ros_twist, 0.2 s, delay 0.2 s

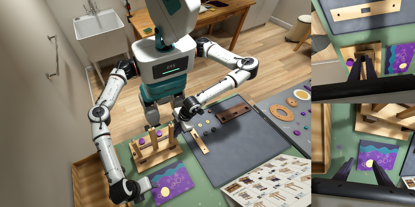R 607 -310 97, -2 28 -96, -7 96 28, 66. L 398 -84 113, 2 -31 -95, 100 7 0, 15. Base. Camera 714 -244 906, -57 14 -81, 34 94 -8

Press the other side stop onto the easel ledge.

right_twist: {linear: {x: 0.000, y: 0.000, z: 0.000}, angular: {x: 0.00, y: 0.00, z: 0.00}}
right_gripper: {position: 0.066}
left_twist: {linear: {x: 0.003, y: -0.014, z: -0.021}, angular: {x: -0.01, y: 0.02, z: 0.00}}
left_gripper: {position: 0.008}
cmd_vel: {linear: {x: 0.000, y: 0.000}, angular: {z: 0.00}}
